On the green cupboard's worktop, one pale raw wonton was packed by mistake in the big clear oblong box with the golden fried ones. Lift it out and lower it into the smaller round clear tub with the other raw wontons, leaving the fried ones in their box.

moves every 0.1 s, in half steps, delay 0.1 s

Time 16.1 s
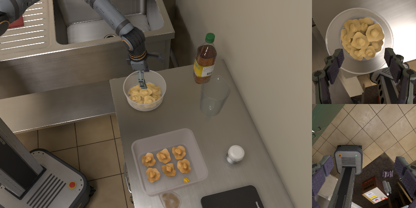C557 R444717256500600500448500414106e378686295 L492743440516599503490504401076e422654482

hold
hold
hold
hold
hold
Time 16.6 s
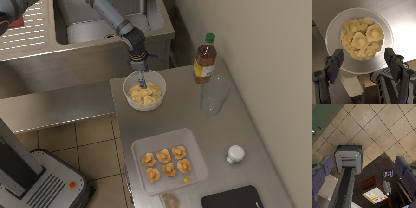C557 R444717256500600500448500414106e378686295 L492743440516599503490504401076e422654482

done
